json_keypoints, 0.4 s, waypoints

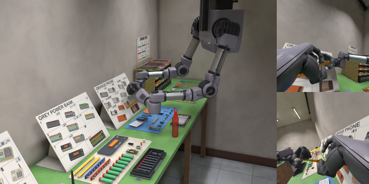R 531 -51 187, -13 94 -30, 85 26 46, 13, tips 16 27 108, 23 66 110, 5 44 74, -11 40 66, -27 37 60. L 486 29 196, -19 -92 -34, -69 37 -62, 0, tips 15 -34 108, 22 -55 109, 5 -45 63, -12 -43 55, -28 -41 51. Base. Camera 731 1773 758, -11 -95 -30, -99 12 -2
{"right": {"points": [546.1, -164.4, 223.6, 516.8, -55.3, 179.7, 545.2, -46.7, 194.9], "thumb": [15.7, 26.6, 108.3], "index": [22.6, 66.3, 109.8], "middle": [5.0, 43.6, 74.2], "ring": [-11.3, 40.0, 66.2], "little": [-27.0, 37.4, 59.6]}, "left": {"points": [508.8, 139.3, 237.1, 479.2, 32.7, 189.5, 493.3, 25.1, 202.2], "thumb": [15.4, -34.3, 108.2], "index": [21.5, -54.6, 109.4], "middle": [5.0, -44.8, 62.7], "ring": [-11.8, -43.3, 55.5], "little": [-27.8, -40.6, 51.0]}, "base": [0.0, 0.0, 0.000]}

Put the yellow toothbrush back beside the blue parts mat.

{"right": {"points": [539.4, -174.9, 207.6, 516.8, -61.0, 172.7, 547.2, -55.9, 185.9], "thumb": [15.7, 26.4, 108.9], "index": [22.6, 66.8, 109.6], "middle": [5.0, 43.4, 74.7], "ring": [-11.3, 40.0, 66.9], "little": [-27.0, 37.4, 60.2]}, "left": {"points": [505.3, 130.6, 225.9, 481.4, 14.2, 206.2, 497.8, 10.8, 217.0], "thumb": [18.0, -47.1, 101.5], "index": [20.5, -42.5, 101.3], "middle": [5.0, -44.1, 63.2], "ring": [-11.6, -42.7, 55.8], "little": [-27.6, -40.7, 51.0]}, "base": [-0.1, 0.1, 0.000]}
